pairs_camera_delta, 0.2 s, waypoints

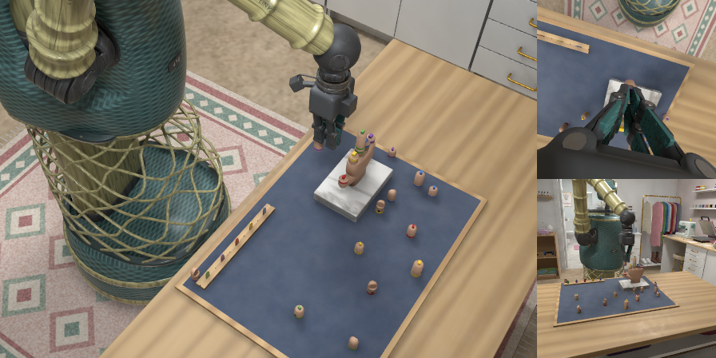R 121 -88 1343, 0 63 78, 60 -62 50, 5. Camera 1168, 1 -62 -79

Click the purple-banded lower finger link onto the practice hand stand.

position x=+23 y=-26 z=-2 rotation rx=+0.1 ry=-13.9 rz=-17.0 grip=-5
